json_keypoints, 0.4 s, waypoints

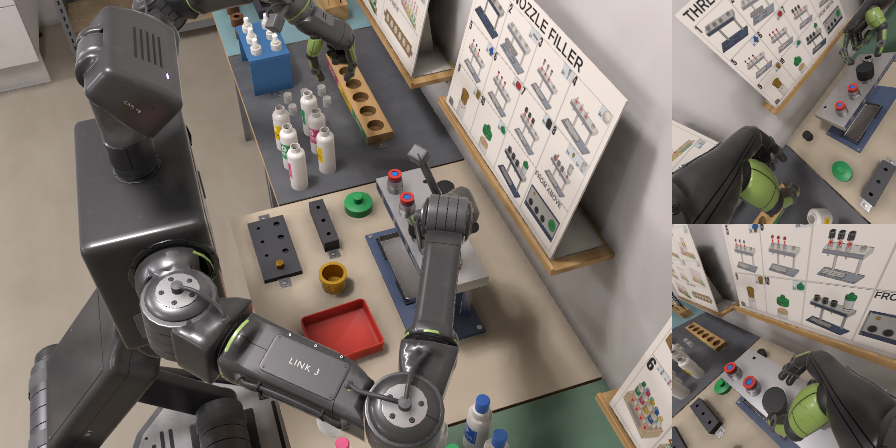R 461 -34 245, -30 56 -77, 94 31 -14, 47, tips 15 17 124, 23 79 125, 6 79 125, -10 41 65, -21 39 59. L 392 303 317, 0 0 -100, -94 34 0, 21, tips 16 -22 124, 15 -72 126, 7 -43 74, -10 -41 66, -21 -39 59. Base. Camera 126 -814 1151, 15 66 -74, 96 -27 -5
{"right": {"points": [496.8, -100.8, 337.7, 429.1, -44.6, 249.4, 492.0, -23.7, 240.0], "thumb": [15.2, 16.7, 124.3], "index": [23.4, 78.6, 125.4], "middle": [6.0, 78.7, 125.1], "ring": [-9.9, 40.7, 65.1], "little": [-21.4, 38.9, 59.2]}, "left": {"points": [392.5, 302.3, 437.0, 372.9, 309.5, 317.1, 411.2, 295.6, 316.9], "thumb": [15.5, -21.9, 124.1], "index": [14.7, -71.8, 125.6], "middle": [6.6, -43.5, 74.0], "ring": [-9.6, -40.6, 65.9], "little": [-21.4, -39.1, 59.4]}, "base": [0.0, 0.0, 0.000]}

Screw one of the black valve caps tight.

{"right": {"points": [477.6, -38.9, 373.5, 431.2, -46.7, 257.7, 483.2, -0.1, 254.8], "thumb": [14.7, 14.8, 124.5], "index": [23.9, 79.1, 125.4], "middle": [6.0, 79.2, 125.4], "ring": [-9.9, 40.0, 65.9], "little": [-21.0, 38.9, 58.6]}, "left": {"points": [392.7, 303.1, 436.2, 372.6, 310.3, 316.3, 411.7, 296.1, 316.1], "thumb": [15.4, -22.0, 124.1], "index": [15.5, -72.3, 125.7], "middle": [6.5, -43.7, 73.7], "ring": [-9.6, -40.7, 66.0], "little": [-20.8, -39.3, 58.3]}, "base": [0.3, 0.6, 0.000]}
